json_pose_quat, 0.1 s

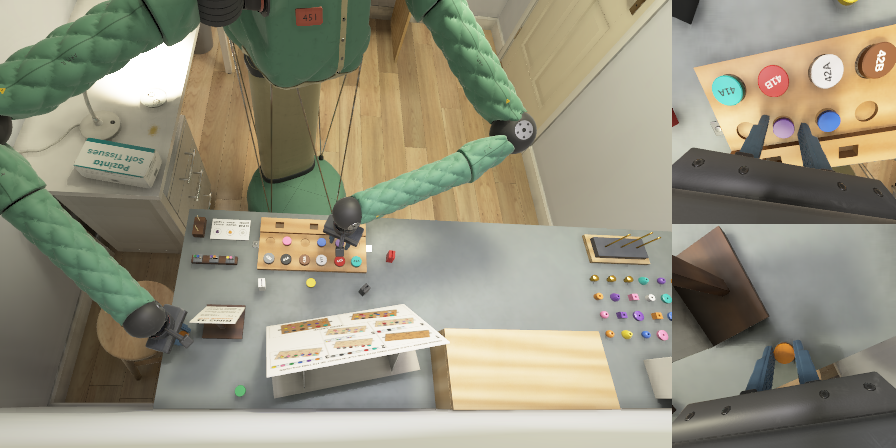R 644 -609 20, 11 14 -98, 77 -63 0, 27. L 558 -90 29, 1 0 -100, -75 -67 0, 41. Base. Camera 918 -396 1143, -34 26 -90, 41 91 10
{"right": {"position": [0.644, -0.609, 0.020], "rotation": [0.039, -0.900, -0.427, -0.080], "gripper": 0.027}, "left": {"position": [0.558, -0.090, 0.029], "rotation": [0.000, -0.912, 0.409, -0.003], "gripper": 0.041}, "base": [0.000, 0.000, 0.000]}

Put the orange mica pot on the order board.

{"right": {"gripper": 0.021}, "left": {"position": [0.559, -0.089, 0.028], "rotation": [0.000, -0.912, 0.409, -0.002], "gripper": 0.042}}
